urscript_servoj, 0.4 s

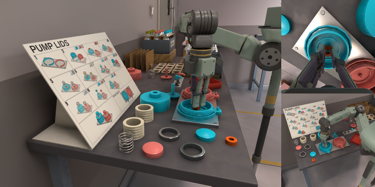R joints 38 105 -76 126 111 -92 65, 550 173 53, 0 0 -100, 43 -90 0, 14. Torso joints 571. Base. Camera 712 797 315, 4 -94 -35, -100 -3 -2
servoj([0.6699, 1.8408, -1.3205, 2.2041, 1.9316, -1.6036, 1.1289])
rq_move(225)
set_torso([0.571])
set_base([0.000, 0.000, 0.0000])

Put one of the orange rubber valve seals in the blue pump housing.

servoj([0.6663, 1.8212, -1.3556, 2.2185, 1.8962, -1.5850, 1.1359])
